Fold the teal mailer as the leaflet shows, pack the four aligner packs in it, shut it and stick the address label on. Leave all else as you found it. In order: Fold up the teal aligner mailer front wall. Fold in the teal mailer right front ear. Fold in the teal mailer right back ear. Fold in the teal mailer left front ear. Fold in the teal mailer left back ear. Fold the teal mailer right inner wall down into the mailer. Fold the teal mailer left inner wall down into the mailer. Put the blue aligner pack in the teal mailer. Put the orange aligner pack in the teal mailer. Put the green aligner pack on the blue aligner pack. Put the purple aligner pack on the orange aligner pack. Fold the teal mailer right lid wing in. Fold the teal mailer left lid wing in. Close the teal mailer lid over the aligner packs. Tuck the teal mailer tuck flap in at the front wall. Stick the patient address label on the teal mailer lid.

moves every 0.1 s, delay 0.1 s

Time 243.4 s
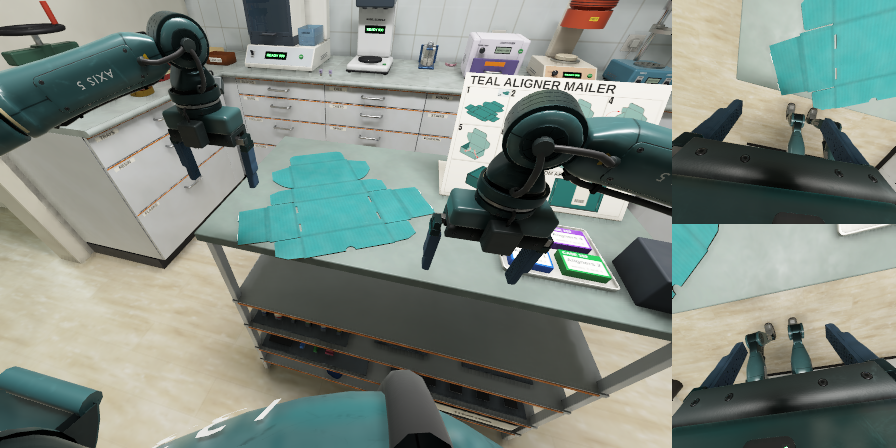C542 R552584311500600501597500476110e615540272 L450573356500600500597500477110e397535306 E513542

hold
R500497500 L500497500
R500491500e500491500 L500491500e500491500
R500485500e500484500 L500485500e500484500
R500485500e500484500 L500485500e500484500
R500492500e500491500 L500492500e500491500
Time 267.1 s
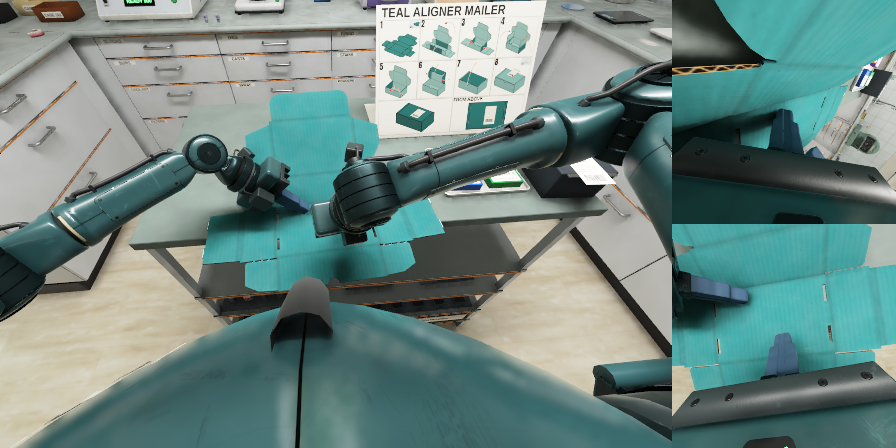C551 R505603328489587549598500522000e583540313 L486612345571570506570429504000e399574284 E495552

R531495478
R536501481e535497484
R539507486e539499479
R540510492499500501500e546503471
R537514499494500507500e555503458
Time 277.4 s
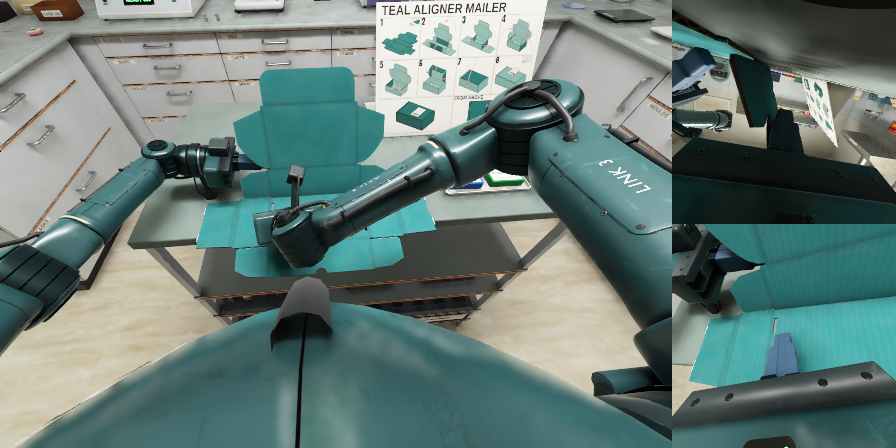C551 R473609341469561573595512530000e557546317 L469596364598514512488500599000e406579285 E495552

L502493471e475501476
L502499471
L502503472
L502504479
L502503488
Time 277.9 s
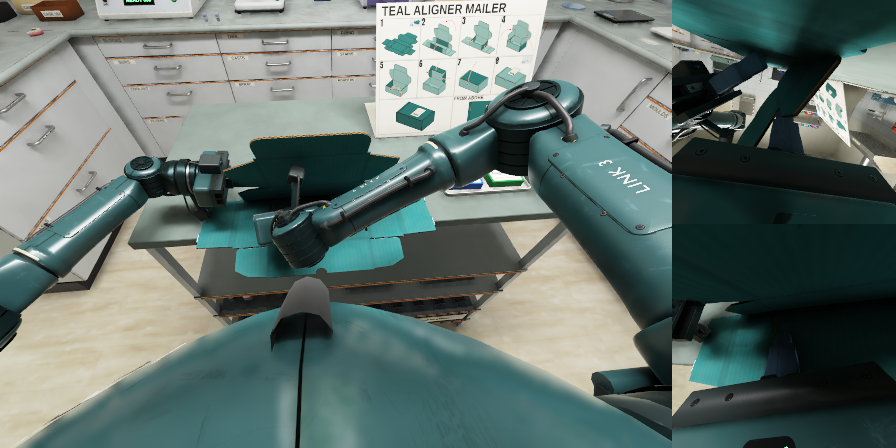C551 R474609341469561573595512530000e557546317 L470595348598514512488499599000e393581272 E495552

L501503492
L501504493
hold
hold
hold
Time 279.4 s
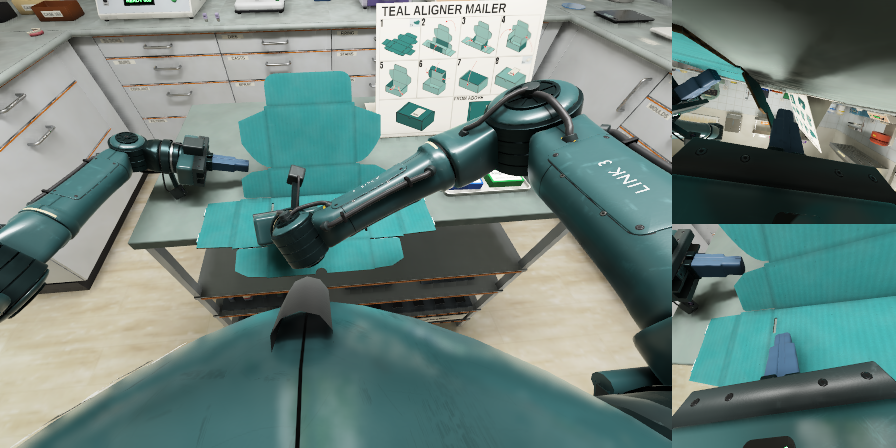C551 R474609341469561573595512530000e557546317 L451601367593532517483498598000e400574285 E495552

L480498477515510512500
L493498476518513511500
L499498475519515511500
L499498475519516511500
L499498476519515511500
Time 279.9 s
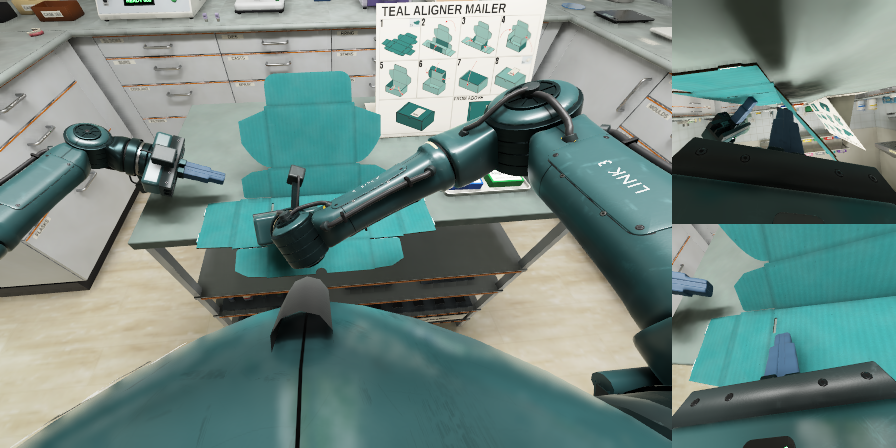C551 R474609341469561573595512530000e557546317 L443599354588547510508465594000e388570275 E495552

L499498479518514511500
L500500487511509507500
L500501496
hold
hold
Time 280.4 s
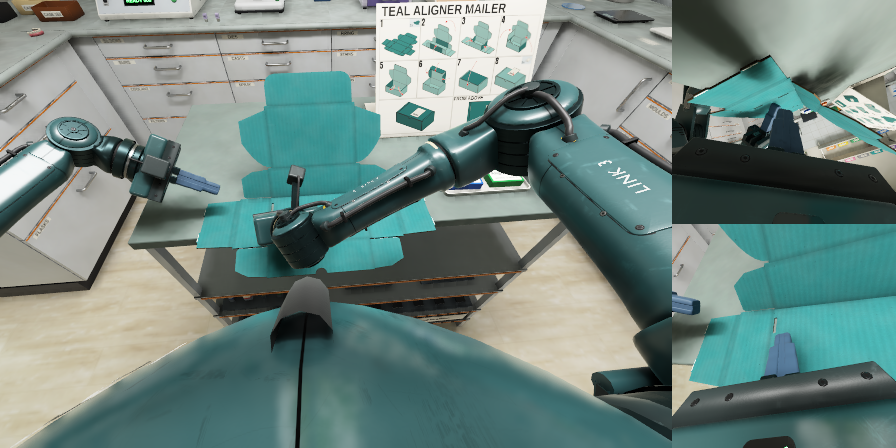C551 R474609341469561573595512530000e557546317 L443598346582556507528449581000e382568269 E495552

R502501500
R504489498e503486501 L501501501501501500500
R513478489495501498500e510479501 L506501499506505503500
R526476474493502497500e519478501 L514501496512509506500
R534483466491503496500e522482499 L523503495517513508500e501499501
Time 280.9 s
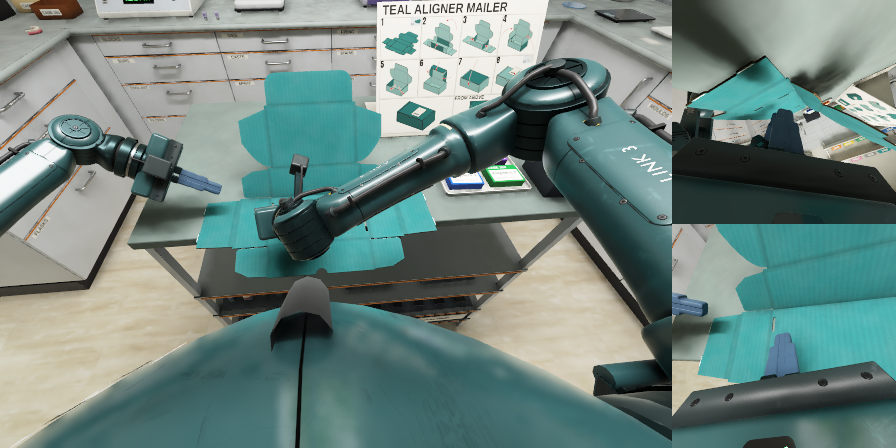C551 R478603336472566570595511528000e560541317 L445598345581558506534445576000e383568269 E495552

R538491464491503495500e522487498 L531505496520516510500e505499509
R538496464491503494500e522492498 L538506496520518511500
R537500463491503494500e516496497 L544506497520519511500
R530513461491503494500e505505499 L550509499519519509500
R522526462491504493500e493515502 L552511500518517507500
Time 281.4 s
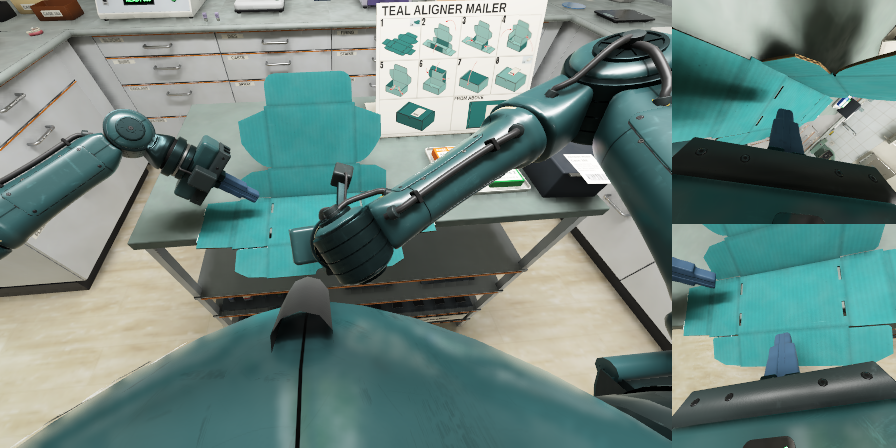C551 R497600316481579559597507522000e571535316 L465601343571570505564433537000e387568275 E495552

R515534466491504493500e487523502 L552513502516515503500
R510535475493503495500e488523501 L547515504512513500500
R506532488496501497500 L531519503507508500500
R502528501498500498500 L512520501503503500500
R499523506 L501517500
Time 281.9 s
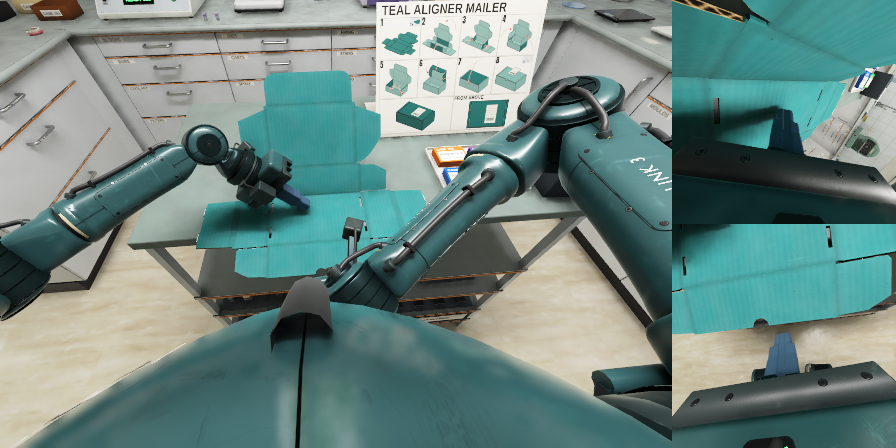C551 R503617304491586550599500517000e566545316 L487610344569572505572431506000e400574284 E495552

R499517506 L498514500
R500510504 L497514500
hold
hold
hold
hold
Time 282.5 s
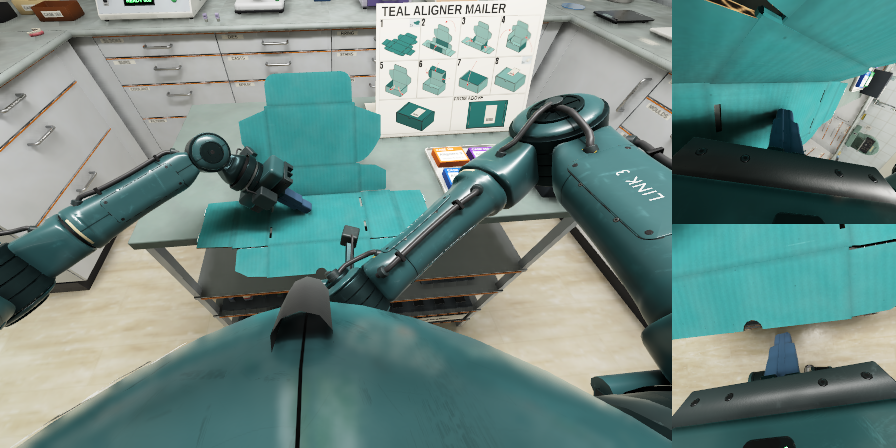C551 R503623306492586550599500517000e567550316 L487611344571570506570429504000e401576284 E495552

hold
hold
R500500501
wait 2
R498496510 L497515499
R497491517500501500500 L497517498
R498484513e505483502
R500479505 L497517498498499503500
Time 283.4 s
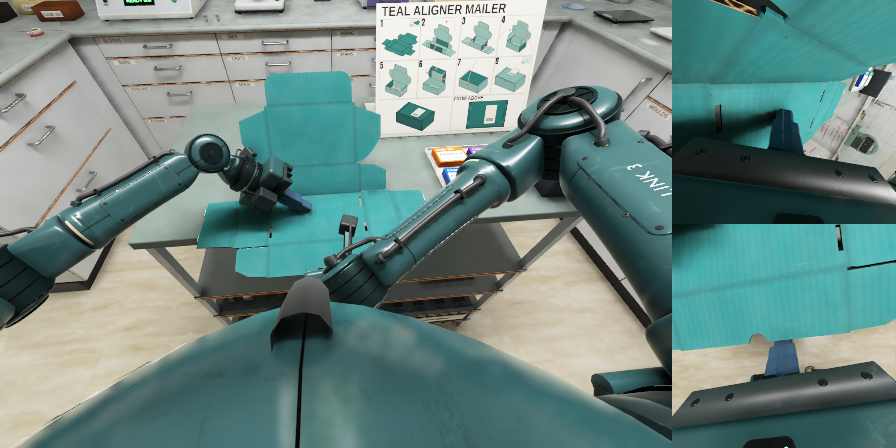C551 R502620310492587549599500516000e568548316 L487611344571570506570428504000e400576284 E495552

R500475507
R499475511
R498477515
R498478519
R497481522
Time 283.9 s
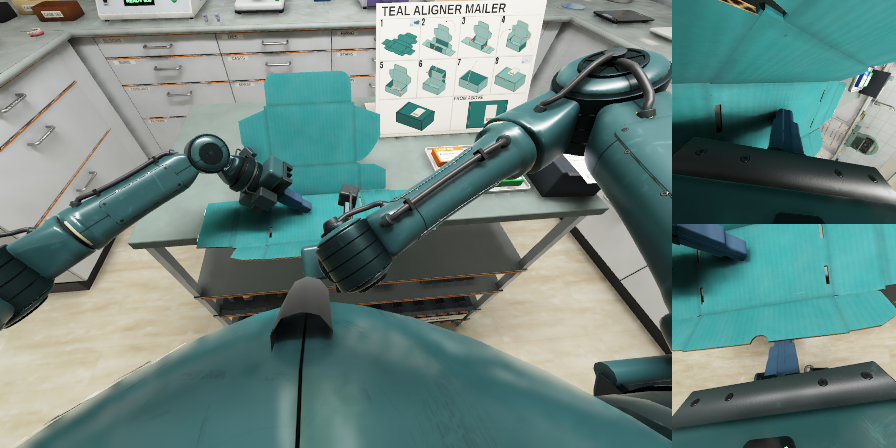C551 R502607313492587549599500516000e571539316 L487611344571570507570428504000e400576284 E495552

R497484524e507484498
R497487526
R497490528
R497496528
R497502528
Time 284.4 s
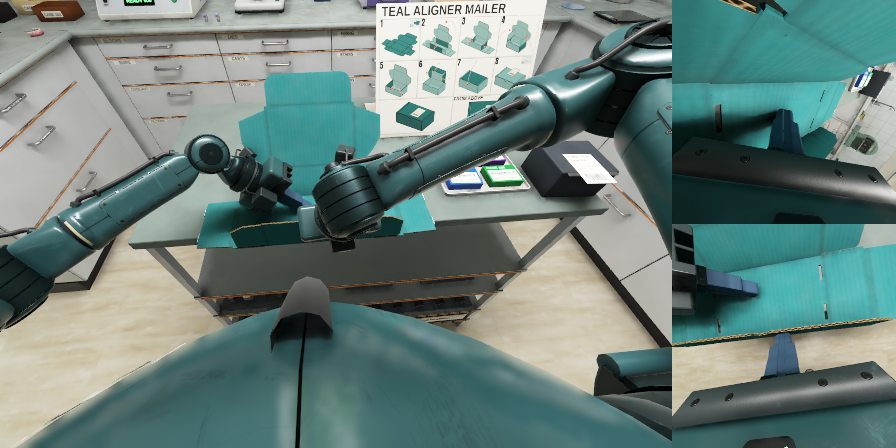C551 R501600325492587549599500516000e575532315 L487611344571570507570428504000e400576284 E495552

R498504522
R499505514
R499505510
R499505510
R499506510
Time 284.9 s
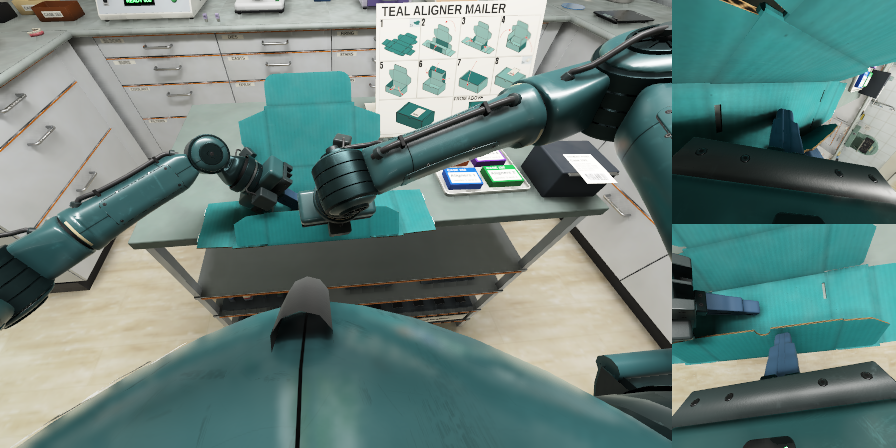C551 R500602332492587549599500516000e576533315 L487611344571570507570428504000e400576284 E495552

R501505506
R509498493e508495498
R519493479e517491496
R530497473e526494493
R536504476499500500500
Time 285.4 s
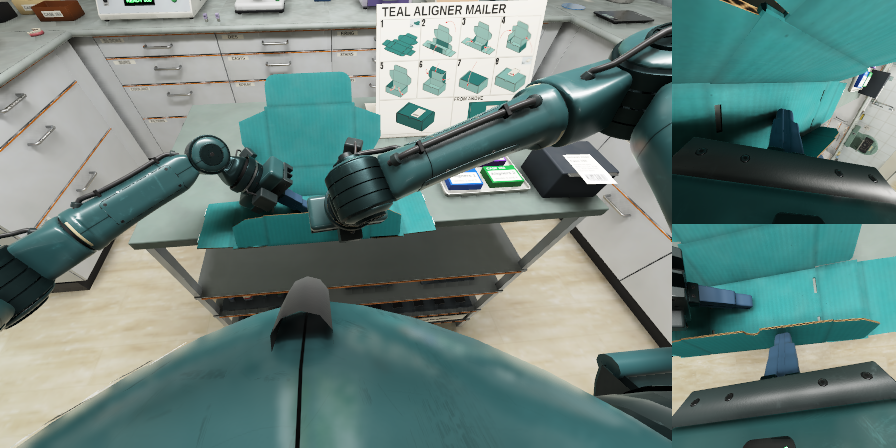C551 R505601327491586550599500517000e579533314 L487612344571570507570428504000e400576284 E495552

R539510483498500502500
R539514489497500504500
R538518495494501508500
R534519500492501511500e557510460
R521512502495500508500e537504471
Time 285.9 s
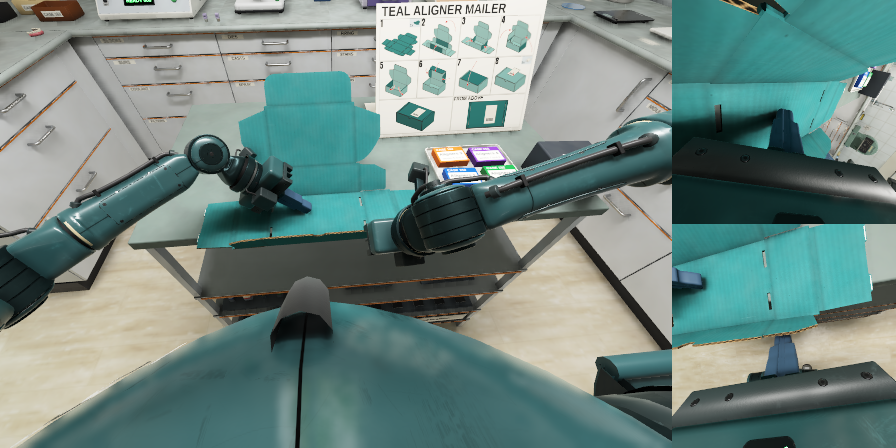C551 R526607319484588544598510515000e603536303 L487611344571570507570428504000e400576284 E495552

R506504501498500503500e511501490
Re500499500
hold
R500500502
R501497506
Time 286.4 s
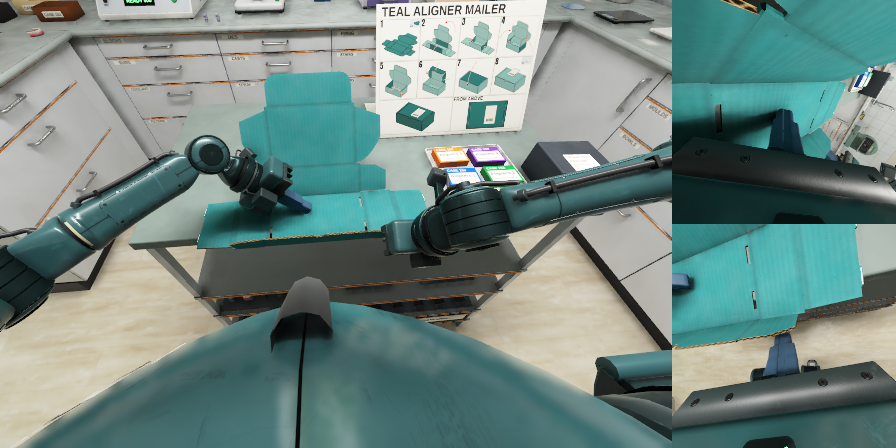C551 R529609319479588542598516515000e612537295 L487611344571570507570428504000e400576284 E495552

R501493511499499500500
R501491517495497504500
R501491523490496508500
R498492525485496512500
R493493526482496514500
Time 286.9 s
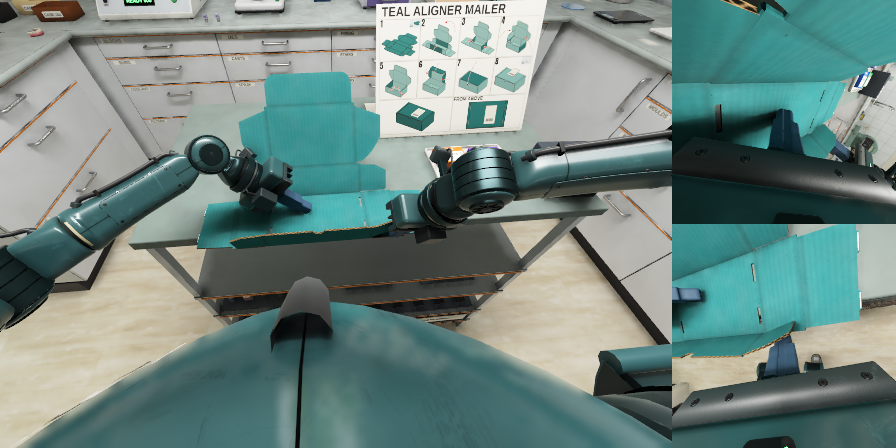C551 R530605327470590531595525517000e615534292 L487611344571570507570428504000e400576284 E495552

R485495524483496513500
R477499519484497511500
R473501511485499506500
R472503504488500501500
R472505496e477498518
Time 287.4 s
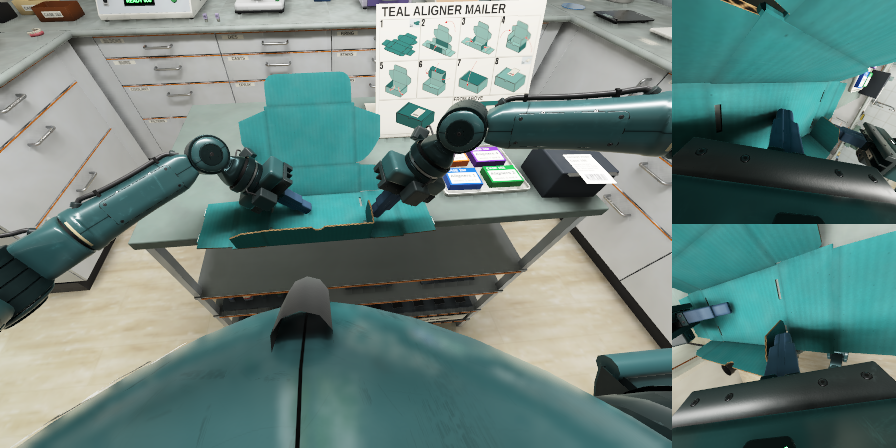C551 R520603336453588502588547511000e609535297 L487611344571570507570428504000e400576284 E495552

R474506490498500500500
R483505489
R491504491
R495504492
R496504493
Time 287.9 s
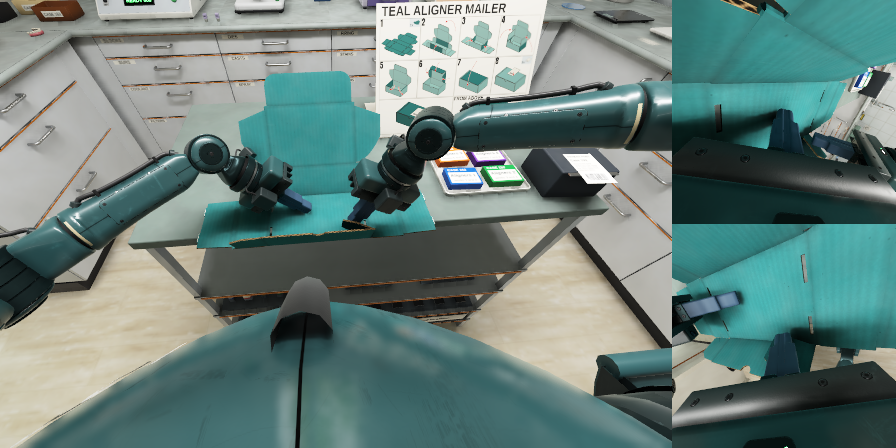C551 R510605331453588499588547509000e602535304 L487611344571570507570428504000e400576284 E495552

R497503496
hold
hold
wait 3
R500502502
hold
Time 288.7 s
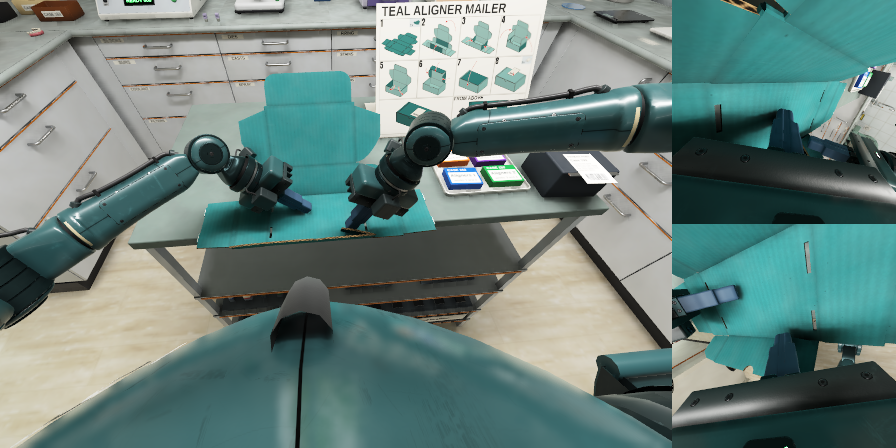C551 R509605329453588499588547509000e601535304 L487611344571570507570428504000e400576284 E495552

hold
R500501501
hold
R503500503
R515492516
R529486530500500501500
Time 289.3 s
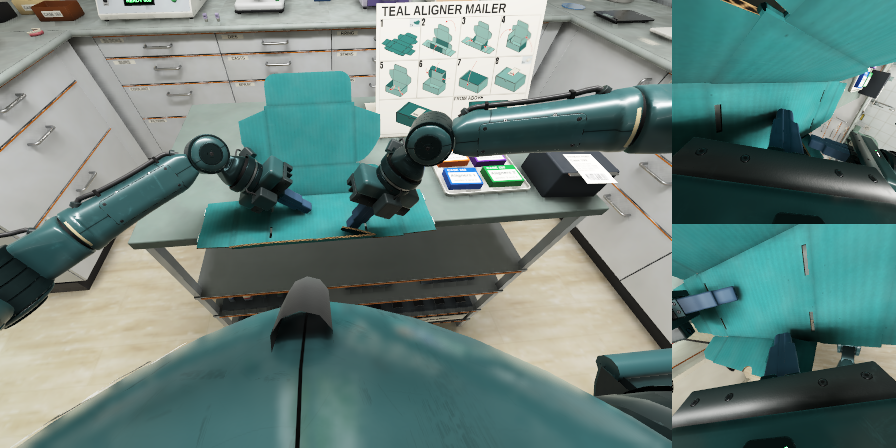C551 R510605330453588499588547509000e602535304 L487611344571570507570428504000e400576284 E495552

R537491535500500508500
R539499535500499515500
R537504537501499520500
R533506541501499521500
R526507546501499520500e496526500
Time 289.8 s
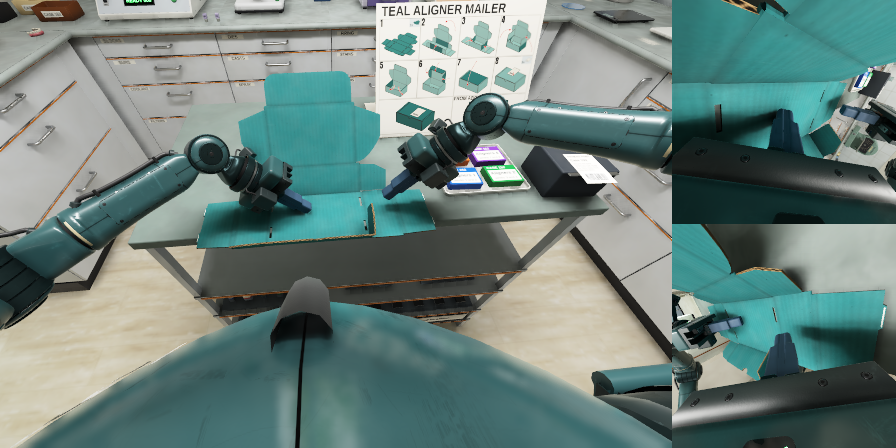C551 R531602349433575500574566510000e613543294 L487611344571570507570428504000e400576284 E495552

R515508547502498518500e480526515
R498513547501499512500e466523524
R483516542500500506500e456522528
R474509521e471515517
R474501498501500500500
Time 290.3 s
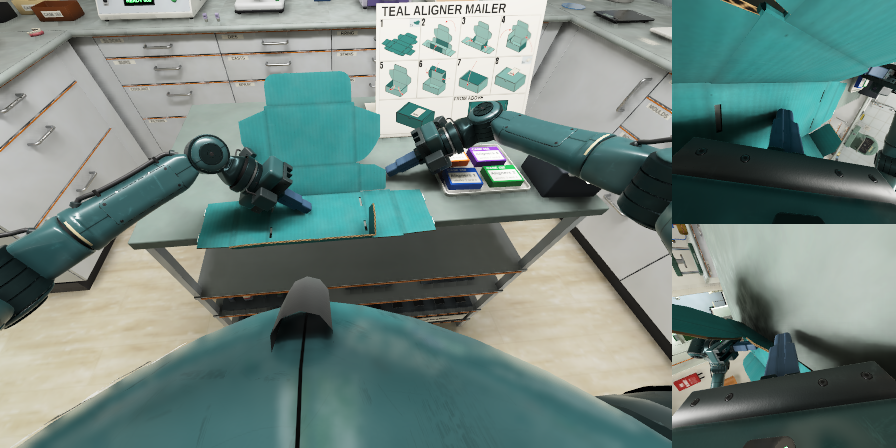C551 R532607371418557499556582513000e600557302 L487611344571570507570428504000e400576283 E495552

R485492484505500498500
R497489477508501496500
R499489474509502492500
R494492475509502488500
R486494479507503486500
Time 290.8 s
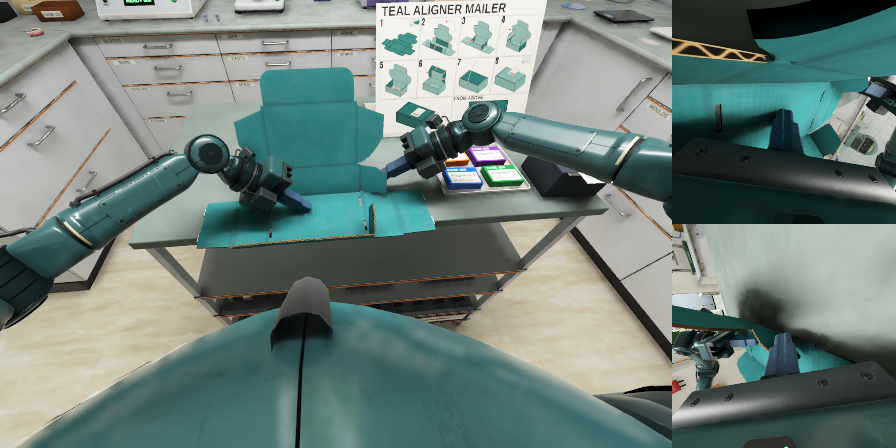C551 R526603361423564508564574521000e608553297 L487611344571570507570428504000e400576284 E495552

R480497481503503485500
R476501486501503484500
R473503493501503484500e475474522
R473506502501503488500e469481523
R474508508500502493500
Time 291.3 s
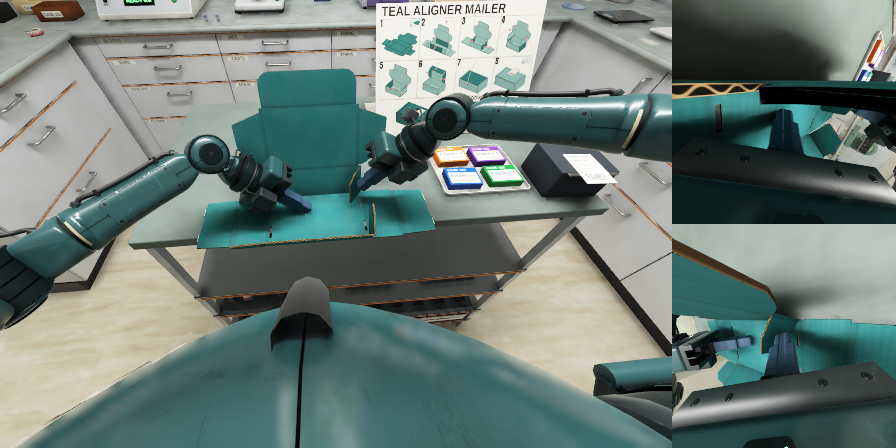C551 R514602354445582517583552520000e605540301 L487611344571570507570428504000e400576284 E495552

R481509509
R490507508
R495506507
R495505504499500500500
R494500491497501497500
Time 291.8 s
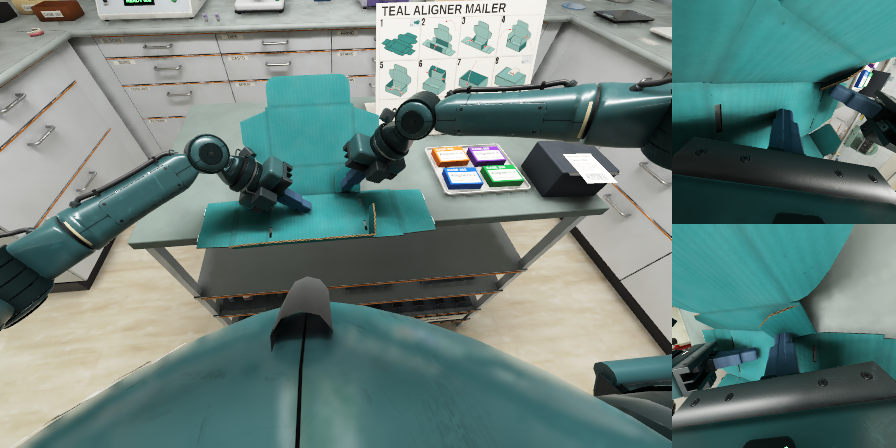C551 R507605357449584517585548519000e595539308 L487611344571570507570428504000e400576284 E495552

R493496478495501493500
R492494473494501491500
R491497474493502489500e482481507
R486505480494502485500
R482512487496502483500
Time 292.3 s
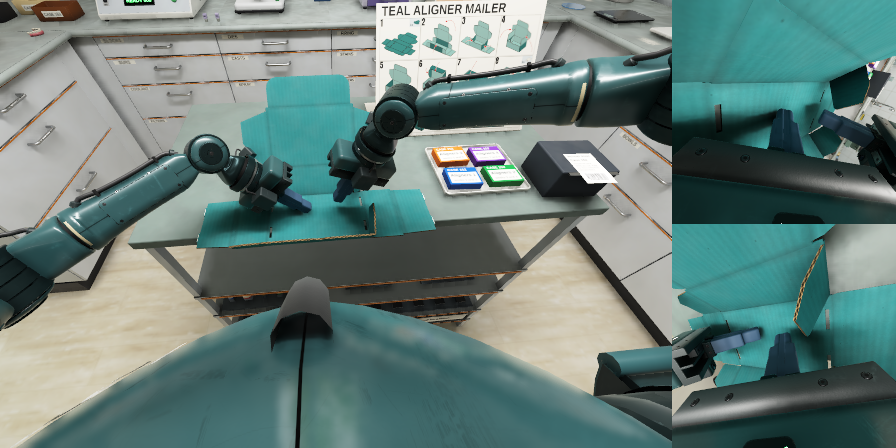C551 R503603345463592509592536512000e590532310 L487611344571570507570428504000e400576284 E495552

R487518493498501488500
R495521498499500495500
R500520500
R500515501
R501513501
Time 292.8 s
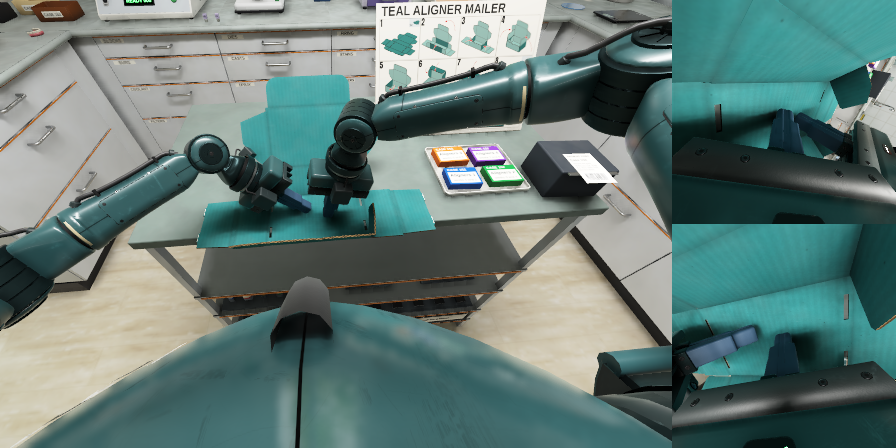C551 R498610342476597507597523510000e577532315 L487611345571570507570429504000e400576284 E495552

R501513501
R501513501499500499500
hold
L497514498
L497496498
R501514500 L496476496
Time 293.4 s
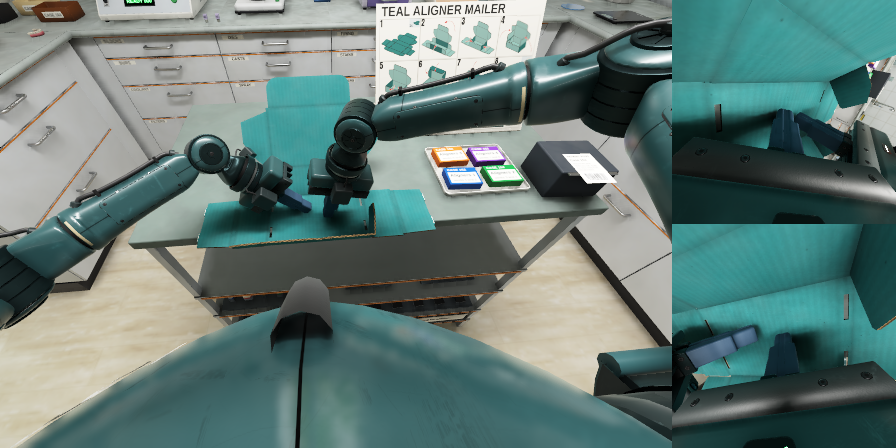C551 R498610342476597507597523510000e577532315 L487611345571570507570429504000e400576284 E495552

R502514500 L491463492500499506500
L486464488503499509500
L480476483504499512500
L476486479505498514500
L475492477506498515500
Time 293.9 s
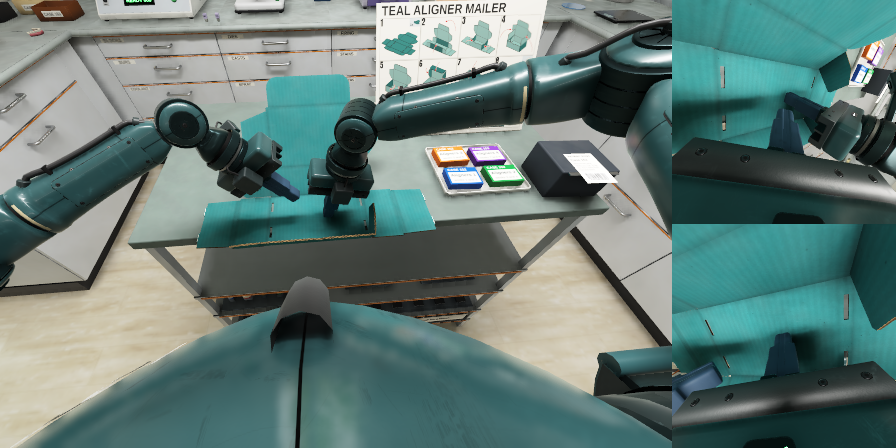C551 R498610342476597507597523510000e577532315 L481596338561579510579439503000e394567284 E495552

L475492477506498515500e482480489
L475492478506498515500
L475493477506498515500
L477498473506498515500
L480505470506498514500
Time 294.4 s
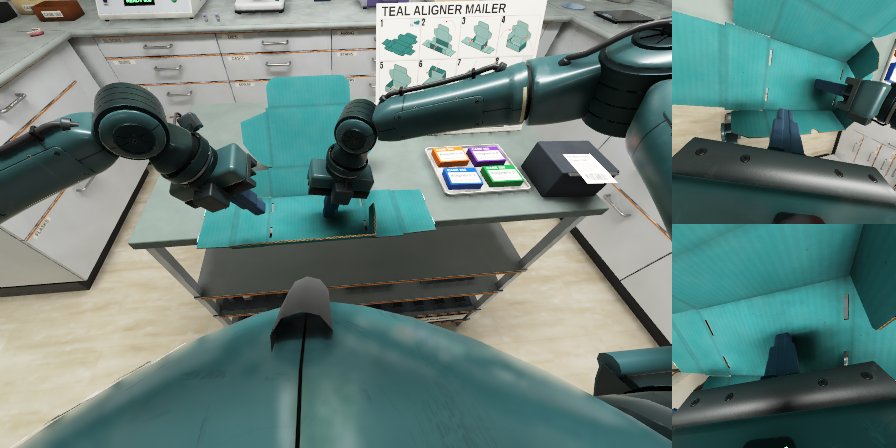C551 R498610342476597507597523510000e577532315 L468591325536590523593463501000e384557277 E495552

L487518467505498512500
L494528467504498509500
L498533476504498506500
L501534487503499504500
L503533499
